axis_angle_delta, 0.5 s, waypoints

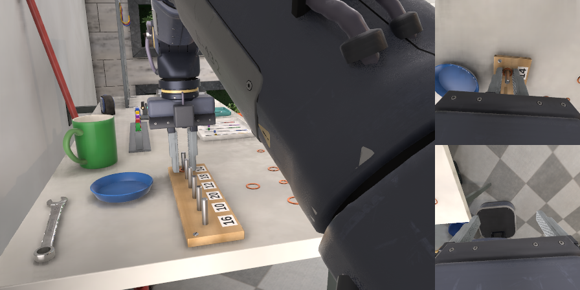R 476 -172 978, 0 0 -100, 0 -100 0, 110. L 630 258 825, 0 0 -100, 0 -100 0, 19. Camera 43 326 1030, 94 -21 -28, -22 -97 -2

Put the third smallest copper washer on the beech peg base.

right position: 0.0 0.0 0.0; rotation: 0.13 -0.99 -0.01 0.1
left position: 0.0 0.0 -0.2; gripper: 3.4
